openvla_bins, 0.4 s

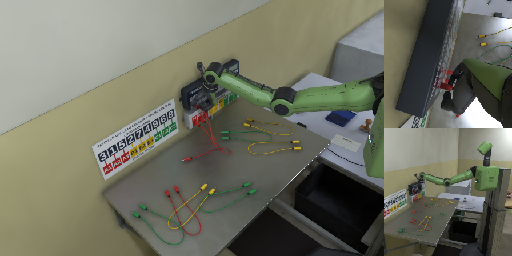R 12 -85 1417, -68 61 41, 62 19 76, 9, tips 17 30 106, 18 64 108, 7 44 70, -10 41 63. Base. Camera 1030, -8 -76 -65

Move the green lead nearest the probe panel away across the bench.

139 122 121 130 129 127 24 128 128 128 128 128 128 128 128 129 128 128 129 128 128 128
